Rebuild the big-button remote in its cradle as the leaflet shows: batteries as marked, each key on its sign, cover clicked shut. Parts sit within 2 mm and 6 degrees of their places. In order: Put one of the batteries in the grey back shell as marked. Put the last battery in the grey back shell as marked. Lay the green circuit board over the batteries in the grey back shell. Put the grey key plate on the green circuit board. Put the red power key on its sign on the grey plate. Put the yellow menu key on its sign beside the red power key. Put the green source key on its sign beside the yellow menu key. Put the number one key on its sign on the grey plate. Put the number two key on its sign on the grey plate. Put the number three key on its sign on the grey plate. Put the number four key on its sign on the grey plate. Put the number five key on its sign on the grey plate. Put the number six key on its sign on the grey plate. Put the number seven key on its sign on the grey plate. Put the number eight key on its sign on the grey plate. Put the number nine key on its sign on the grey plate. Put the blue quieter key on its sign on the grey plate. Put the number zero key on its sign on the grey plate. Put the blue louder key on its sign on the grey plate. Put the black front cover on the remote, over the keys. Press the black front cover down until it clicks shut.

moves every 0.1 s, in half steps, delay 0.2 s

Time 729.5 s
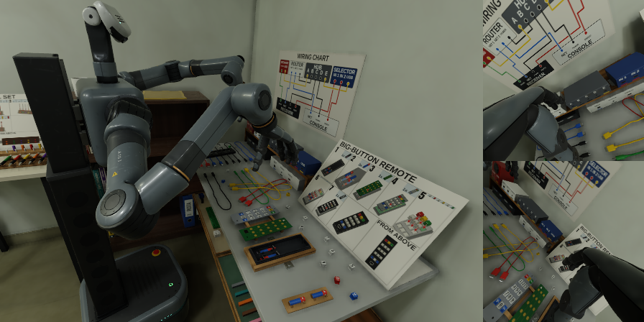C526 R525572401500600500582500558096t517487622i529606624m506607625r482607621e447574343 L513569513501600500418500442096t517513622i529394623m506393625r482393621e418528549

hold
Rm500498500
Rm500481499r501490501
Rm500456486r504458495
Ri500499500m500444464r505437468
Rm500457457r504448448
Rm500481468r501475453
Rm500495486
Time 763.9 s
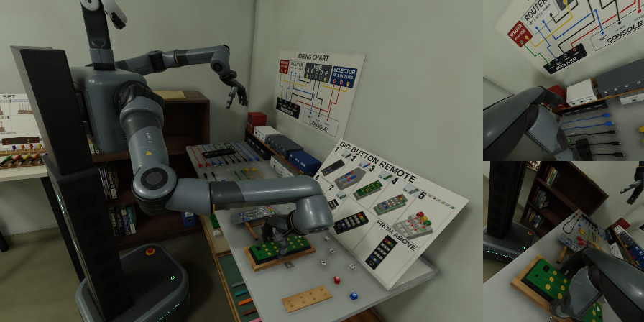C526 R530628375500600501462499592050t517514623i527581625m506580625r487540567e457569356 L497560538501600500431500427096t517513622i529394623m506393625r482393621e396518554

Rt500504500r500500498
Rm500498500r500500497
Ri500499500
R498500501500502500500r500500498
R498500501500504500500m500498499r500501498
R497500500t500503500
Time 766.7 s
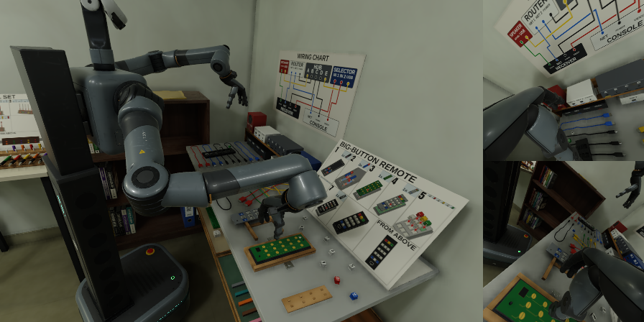C526 R526618391501600500461500592059t517509624i527584625m506585625r487540567e453568354 L497560538501600500431500427096t517513622i529394623m506393625r482393621e396518554

R476502591503496500500
R477512583
R483524568500498500500
R489534540
R497536513e501506504
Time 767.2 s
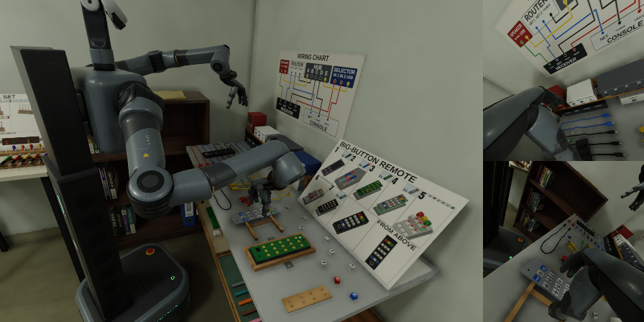C526 R520620415500600500459500591059t517509624i527584625m506585625r487540567e455572356 L497560538501600500431500427096t517513622i529394623m506393625r482393621e396518554

R498524501e498502501
Re499500498
hold
hold
R502520499
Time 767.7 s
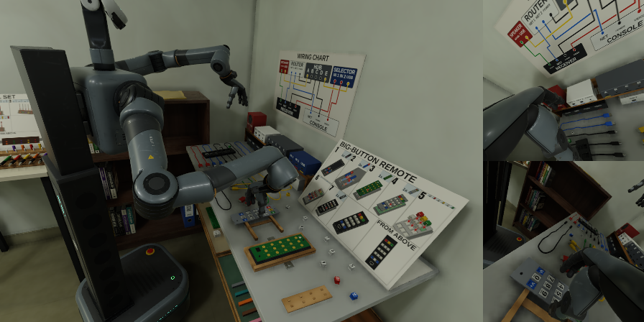C526 R519626418500600501459499591059t517509624i527584625m506585625r487540567e455573357 L497560538501600500431500427096t517513622i529394623m506393625r482393621e396518554

R502540499t500502500i500499500m500497500
R500530500t500505500i500496500m500495500
Rm500495500
Ri500496500m500495500
Rt500504500i500495500m500495500
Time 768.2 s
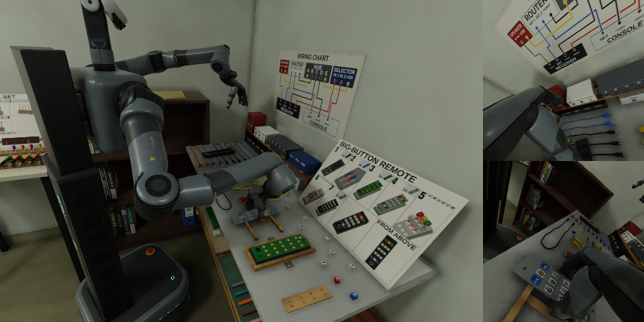C526 R519631418500600501459500591055t517511624i527582625m506582625r487540567e455575358 L497560538501600500431500427096t517513622i529394623m506393625r482393621e396518554

Rt500504500i500495500m500495500
Rt500499500i499494500m500500499
Rt501503499i500499499m500499499
Rt501505499i500499499m500498499r500500497
Rt501507500m500497500
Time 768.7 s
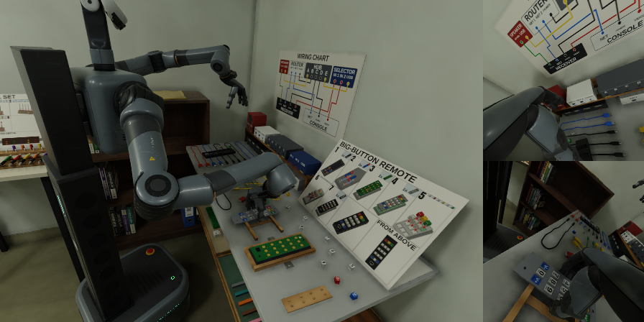C526 R519631418500600501459500591050t516511624i526577625m506578625r487540567e455575358 L497560538501600500431500427096t517513622i529394623m506393625r482393621e396518554

Ri500498500r500500497
Rt500505500r500500497
Ri500497500r500500497
R500500500
R500496500
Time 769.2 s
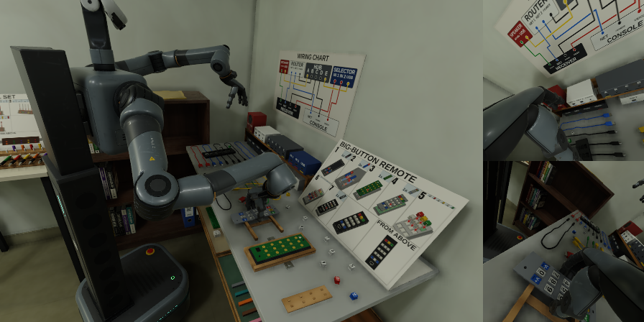C526 R519631418500600501459500591049t517512624i526578625m506578625r487541563e455575358 L497560538501600500431500427096t517513622i529394623m506393625r482393621e396518554

R500492500
R500486500
R500480497
R506470485
R512464467
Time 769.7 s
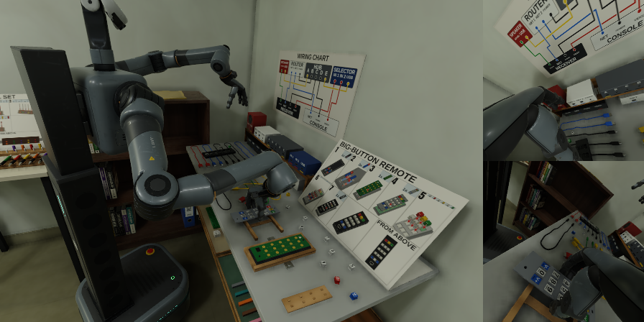C526 R519629418500600501459500591049t517512624i526578625m506577625r487540561e455574357 L497560538501600500431500427096t517513622i529394623m506393625r482393621e396518554

R523474443500502500500
R533490422
R536498414500502500500
R537500411
R536500414497504500500
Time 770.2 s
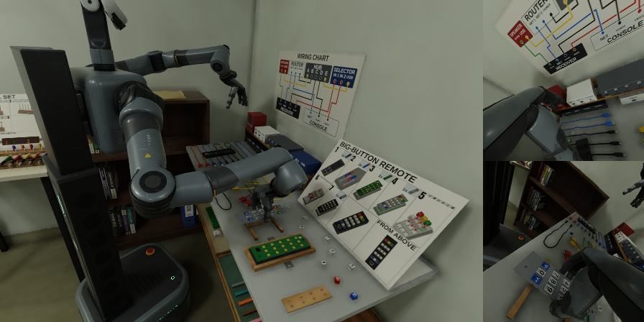C526 R525623404501600501460499592049t517512624i526578625m506577625r487540561e456571356 L497560538501600500431500427096t517513622i529394623m506393625r482393621e396518554

R534500418
R530500429e522482502
R524504444
R515512465
R506518482499502498500
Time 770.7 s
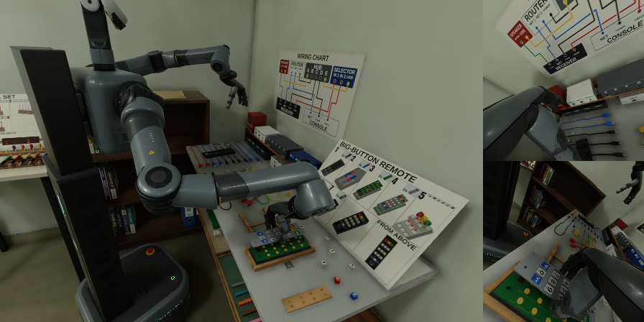C526 R534624382501600501462499592049t517512624i526578625m506577625r487540561e461568357 L497560538501600500431500427096t517513622i529394623m506393625r482393621e396518554

R502510493
hold
hold
hold
R498504501500500497500
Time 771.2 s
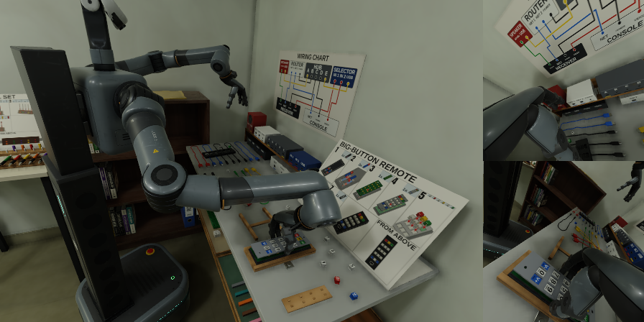C526 R536626378501600501462500593049t517512624i526578625m506577625r487540561e462568357 L497560538501600500431500427096t517513622i529394623m506393625r482393621e396518554

R498506501502500496500
R499506498
R499506498
R500506500
R501504502t500504500i500498500r500501499
Rt500501500i500499500m500499500r500501500
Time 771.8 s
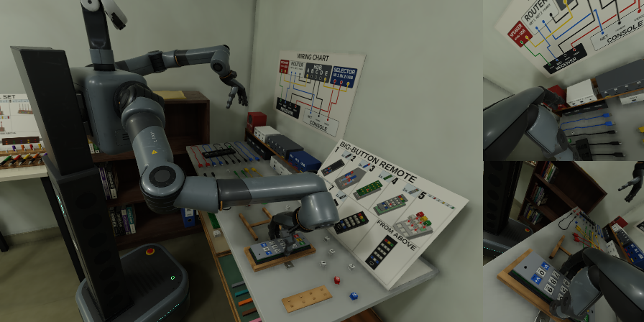C526 R536628378503600501463500593049t517512624i526578625m506577625r487540561e461569357 L497560538501600500431500427096t517513622i529394623m506393625r482393621e396518554

Rt500499500i500501500m500501500r500499500
Rt500499500i500502500m500502500r500499501
R500500500t500498500i500502500m500502500
Rt500497500i500503500m500503500
Rt500496500i500504500m500504500
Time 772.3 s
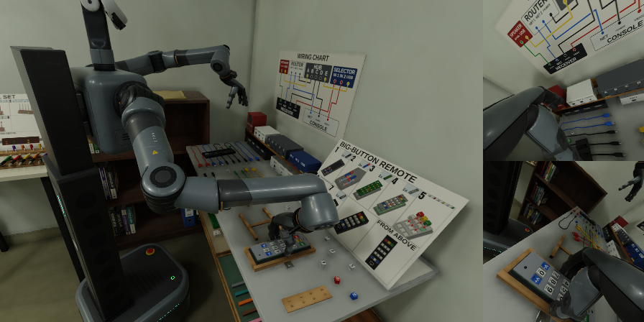C526 R536628378503600501463500593052t516511624i526579625m506579625r487540561e461569357 L497560538501600500431500427096t517513622i529394623m506393625r482393621e396518554

Rt500499500i500504500m500504500r500500502
Rr500500504
Rr500500504
Rr500500503
hold
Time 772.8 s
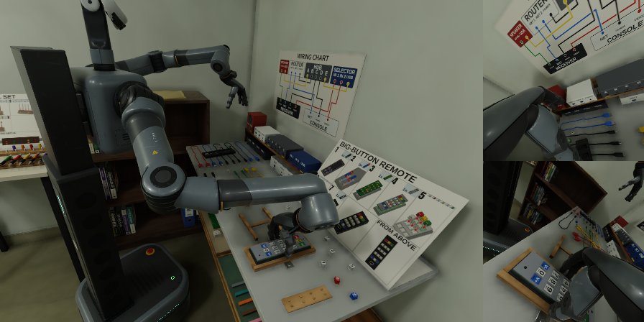C526 R536628378503600501463500593059t516508624i527584625m506584625r487540564e461569357 L497560538501600500431500427096t517513622i529394623m506393625r482393621e396518554

Rr500500501
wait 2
R498496501
R498490501
R499480498
R500470497502502499500
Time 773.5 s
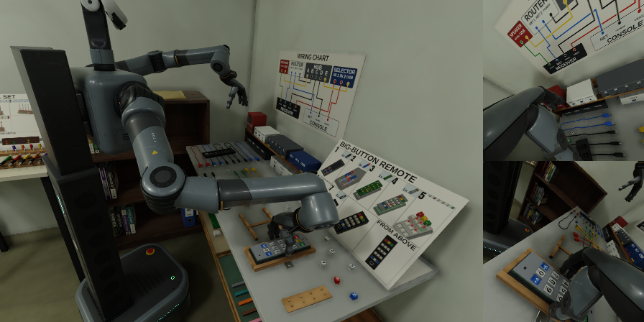C526 R536628379503600501462500593058t516509624i527584625m506584625r487540566e461569357 L497560538501600500431500427096t517513622i529394623m506393625r482393621e396518554

R509460492502514496500
R519458485505526493500
R532472476507530492500
R541490472505528493500
R531498481502518496500
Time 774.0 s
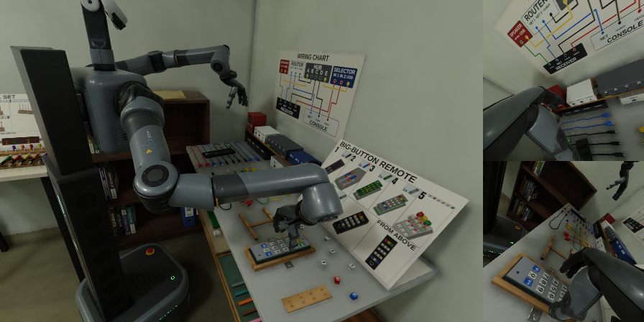C526 R540618375508600504478498597058t516509624i527584625m506584625r487540566e459568356 L497560538501600500431500427096t517513622i529394623m506393625r482393621e396518554

hold
hold
hold
hold
hold
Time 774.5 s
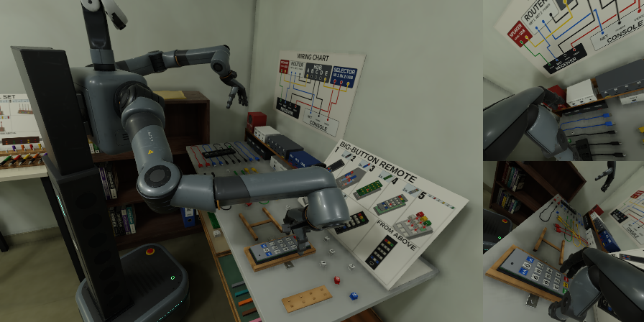C526 R544618373510599504486498599058t516509624i527584625m506584625r487540566e460568356 L497560538501600500431500427096t517513622i529394623m506393625r482393621e396518554

Ri500501500
Rt500495501i500507501m500489496
Rt500487501i501514501m500470481
Rt501482499i502516500m500464463
Rt501484497i502514498m500473460
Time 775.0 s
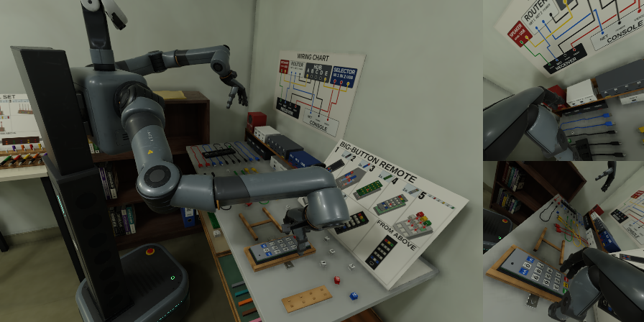C526 R544618373510599504485498599061t516503625i528591626m506570619r487540566e460568356 L497560538501600500431500427096t517513622i529394623m506393625r482393621e396518554

hold
hold
Rm500499494
Rm500500495
Rt500504501i500499500
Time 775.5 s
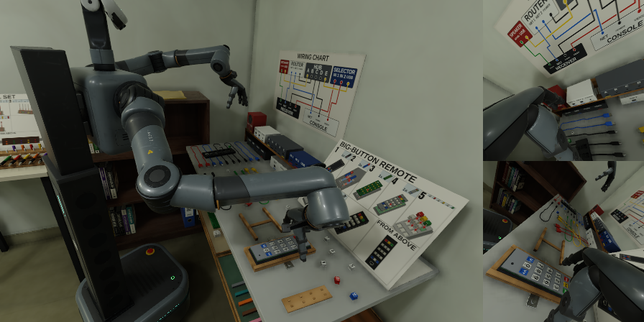C526 R544618373510599504485498599070t517488622i529605624m506544579r487540566e460568356 L497560538501600500431500427096t517513622i529394623m506393625r482393621e396518554

R517500489503510497500t500513502i500494501
R538500474506522495500t500518502i499489501
R551500464506530495500t500515501i499486501e524494511
R554500462505532493500t500512500i499488500e526492510
R555500463505532491500t500512500i499489500
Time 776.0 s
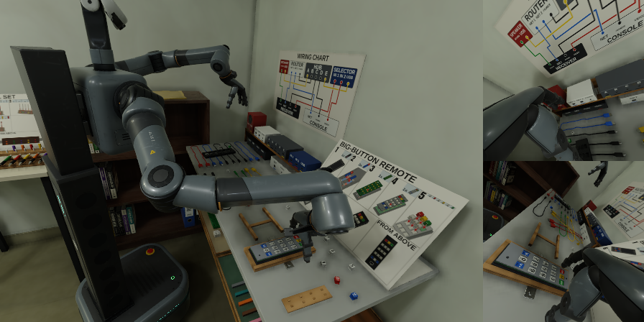C526 R551618368513599506499494600049t517504624i528594625m506544575r487540566e463568358 L497560538501600500431500427096t517513622i529394623m506393625r482393621e396518554

R555498463505532491500t500515500i499489500
R554500462505532491500t500514500i499488500
R555502460504532492500i499488500
R550514467502532490500t500506500i499488500
R541532475502532490500t500507500i499489500
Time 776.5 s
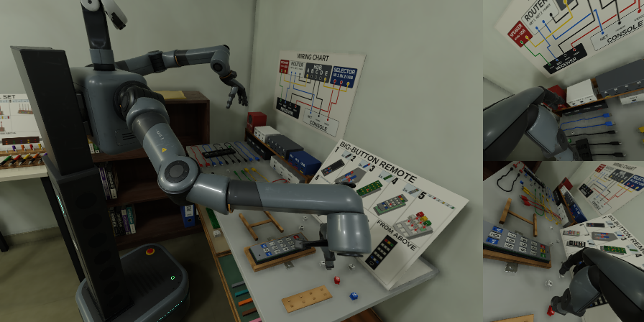C526 R566619358521598506529488595021t517522624i526576625m506544575r487540566e472566363 L497560538501600500431500427096t517513622i529394623m506393625r482393621e396518554

R525542483501524492500t500501499i500496499m500500499
R509544492501514494500t500499500i500498500m500500501
R502532499t500499500i500499500m500500501
R500512500499502498500t500504499i500495499m500500499r500500499
Rt500501500i500499500m500500499r500501500
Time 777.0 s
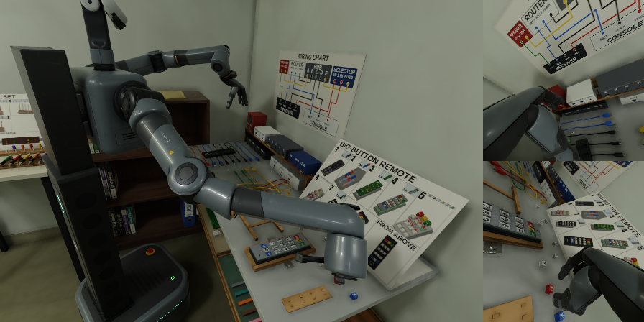C526 R572628354527596504545484588014t517525624i525567625m506544575r487540566e474570366 L497560538501600500431500427096t517513622i529394623m506393625r482393621e396518554

Rt500501500i500499500r500500501
Rt500503500i500497500m500500499r500500499
Rt500502500i500499500m500500501r500500501
R498504501i500499500m500500499r500500499
R496518501t500502500m500500501r500500501
R494524502t500501500i500499500r500500499
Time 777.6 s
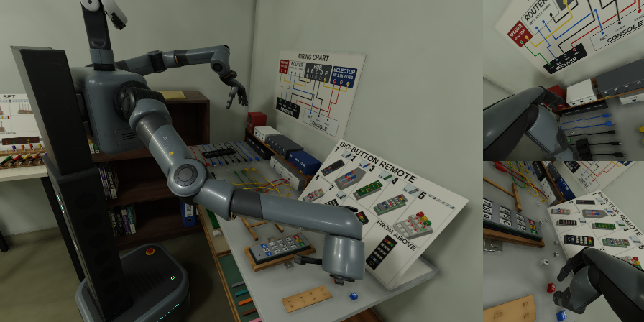C526 R572629354527596503545485588008t517529623i525563625m506544574r487540566e473570366 L497560538501600500431500427096t517513622i529394623m506393625r482393621e396518554

R496516501t500499500i500501500r500500501
Rt500501500i500499500
Ri500499500m500500499r500500499
Rm500500498r500500498
Ri500499500
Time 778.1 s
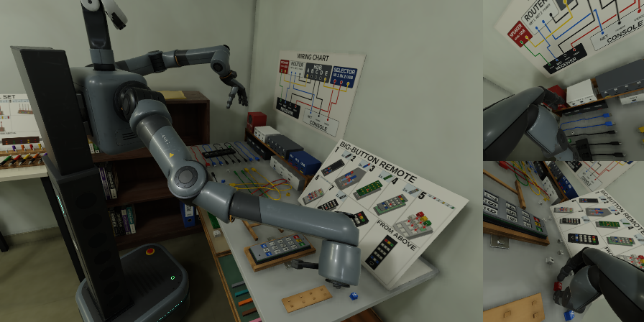C526 R571632354527596503545485588006t517530623i525562625m506544574r487540566e473571367 L497560538501600500431500427096t517513622i529394623m506393625r482393621e396518554

Rt500502500i500498500m500500501r500500501
Rt500504500i500496500
Ri500496500
Rt500504500i500496500
Rt500501500i500498500
Ri500499499m500500499r500500499
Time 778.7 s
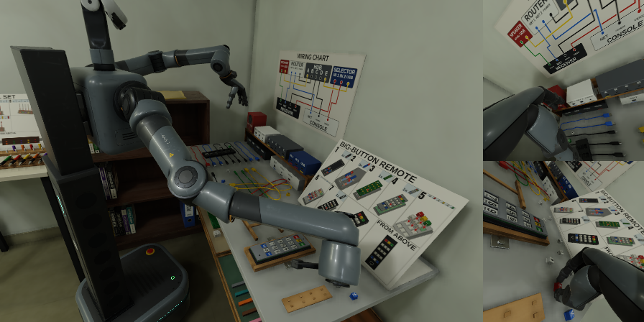C526 R571632354527596503545485588002t517533624i525559625m506544575r487540566e473571367 L497560538501600500431500427096t517513622i529394623m506393625r482393621e396518554

Rm500500498r500500498
Rt500503499i500497499
Rm500500498
Rr500500499
hold
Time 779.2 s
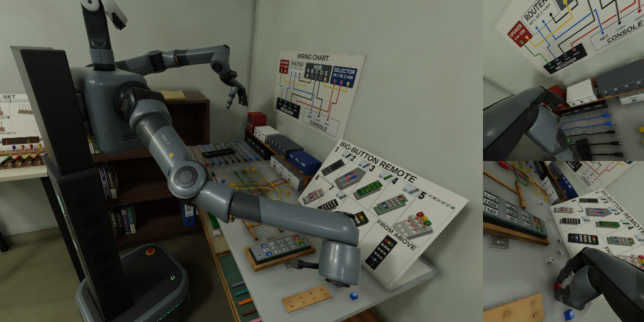C526 R571632354527596503545485588001t517533623i525559625m506544573r487540565e473571367 L497560538501600500431500427096t517513622i529394623m506393625r482393621e396518554

R500498500
R500492500
R498480501500502500500
R497462503500508500500
R494452505500516500500e453496464
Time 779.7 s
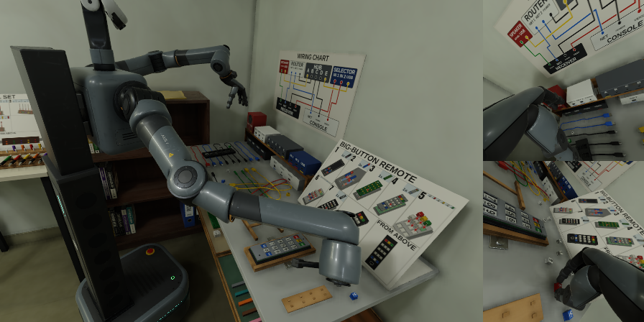C526 R571630354527596503545485588001t517533623i525558625m506544572r487540564e472571366 L497560538501600500431500427096t517513622i529394623m506393625r482393621e396518554

R487460516500526500500
R480474529500532500500
R476488537500534500500
R477496542501534502500
R477500542501534502500
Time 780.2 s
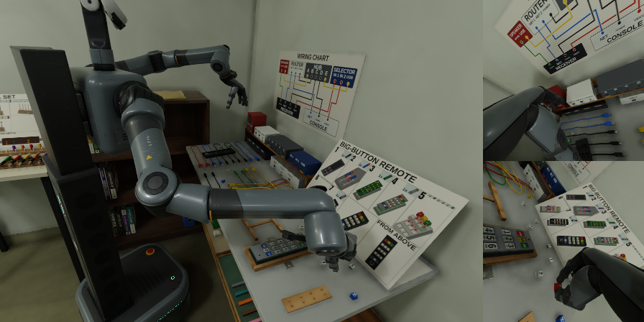C526 R568621359526596495566486574001t517533623i525558625m506544572r487540564e455573356 L497560538501600500431500427096t517513622i529394623m506393625r482393621e396518554

R475500543500536500500
R475500543500536500500
R477500542501534502500
R477500542501534502500
R477500542500536500500
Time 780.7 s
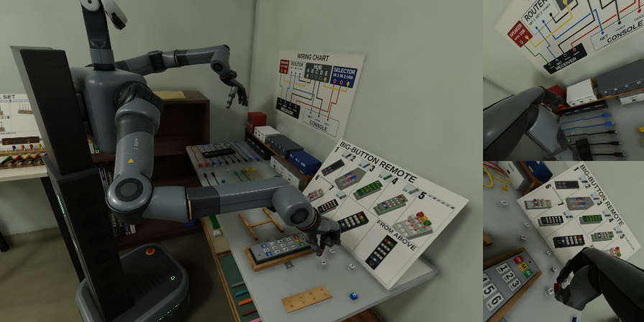C526 R561621369522597487587487548001t517533623i525558625m506544572r487540564e442576355 L497560538501600500431500427096t517513622i529394623m506393625r482393621e396518554

R477498539498536501500
R479498538498534501500
R477500539500536500500
R477500539501532502500
R477504539501520502500
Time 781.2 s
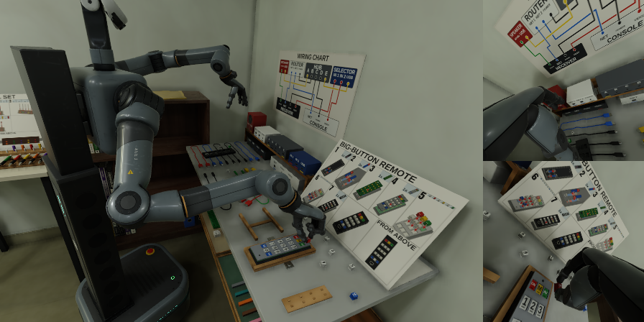C526 R554621380515597480598488517001t517533623i525558625m506544572r487540564e438588363 L497560538501600500431500427096t517513622i529394623m506393625r482393621e396518554

R479512532498510501500
R488518517
R498516504
R500510500
hold
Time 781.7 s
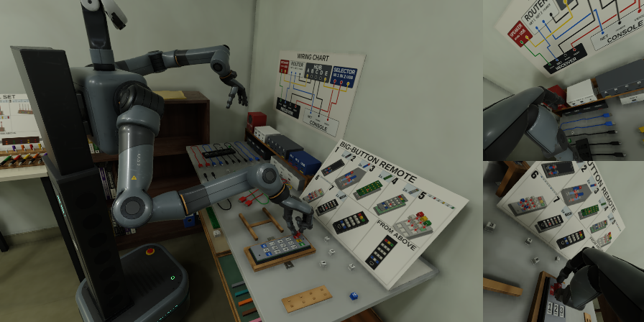C526 R550624386512597479599489506001t517533623i525558625m506544572r487540564e437593367 L497560538501600500431500427096t517513622i529394623m506393625r482393621e396518554

hold
hold
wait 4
R499502498502504496500
R499506498504506492500
R499506498502504493500
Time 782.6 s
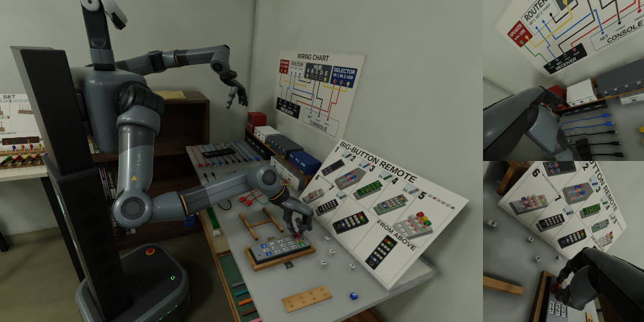C526 R550624386512597479599489506001t517533623i525558625m506544572r487540564e436594368 L497560538501600500431500427096t517513622i529394623m506393625r482393621e396518554

Rt501502500i500498500
R500502500t500501500i500499500
Rt500499500i500501500
Rt500499500
Rt500498500i500502500
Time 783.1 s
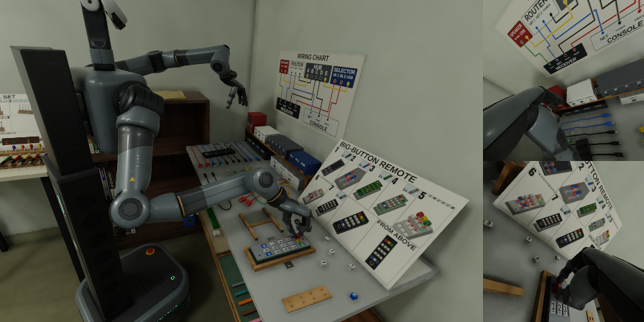C526 R550625386515597480599485503002t516533624i525559625m506544572r487540564e434595369 L497560538501600500431500427096t517513622i529394623m506393625r482393621e396518554

hold
hold
Rt500498500
hold
R497498500
R494498499
